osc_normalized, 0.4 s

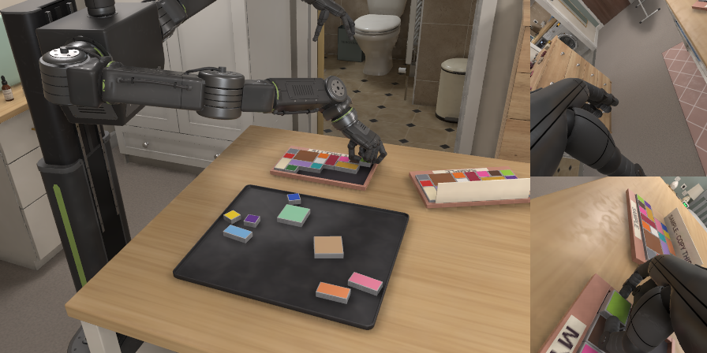R 660 53 866, 0 -1 -100, 98 -18 0, 13, tips 14 21 90, 15 57 91, 5 38 53, -9 35 47, -18 35 43. L 539 359 1091, 0 0 -100, -98 -20 0, 81, tips 13 10 103, 18 -89 104, 3 -90 105, -11 -90 102, -24 -88 86. Base. Camera 704 -1089 1496, -22 83 -50, 97 23 -5

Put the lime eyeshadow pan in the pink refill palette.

[0.000, 0.000, -0.007, 0.000, 0.000, 0.000, 0.61, -0.005, -0.052, 0.014, -0.006, 0.050, 0.016, 0.000, 0.000, 0.000, 0.001, -0.006, 0.002, 0.000, 0.000, 0.000, 0.000, 0.000, 0.000, 0.000, 0.000, 0.000, -1.00, 0.000, 0.000, 0.000, 0.000, 0.000, 0.000, 0.000, 0.000, 0.000, 0.000, 0.000, 0.000, 0.000, 0.000, 0.000, 0.000, 0.000, 0.000]
